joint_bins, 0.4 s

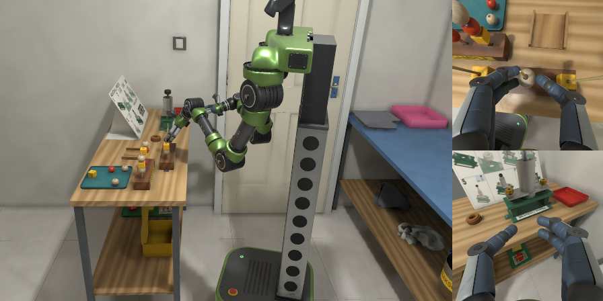R joints 61 7 101 77 -99 29, 502 -555 121, 93 -14 -34, -15 -99 0, 32, tips 0 -26 146, 12 24 147, -12 24 147. L joints -45 22 99 -6 -76 134, 561 -139 115, 53 25 -81, 26 -96 -13, 25, tips 0 22 145, 12 -20 146, -12 -20 147. Torso joints 554. Base. Camera -45 1581 904, 16 -89 -42, -98 -20 4

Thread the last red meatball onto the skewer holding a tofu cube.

128 128 128 128 128 128 65 128 128 128 128 128 128 128 128 128 128 128 128 128 128 128 80 128 132 128 128 123 128 128 123 128 128 128 128 128
